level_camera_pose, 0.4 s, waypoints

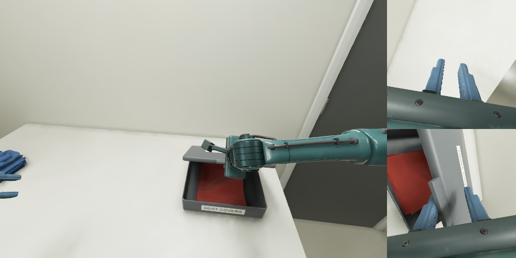R 113 403 414, -2 73 69, 10 -68 73, 42. L -388 305 230, 31 75 58, 17 56 -81, 24. Base. Head -11 34. Camera 1449, 0 57 82, 100 0 0
R528601354498573569510432573042 L403576308531575558517556419024 B500500500 E500500

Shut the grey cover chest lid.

R528607349502570571510429569042 E499501
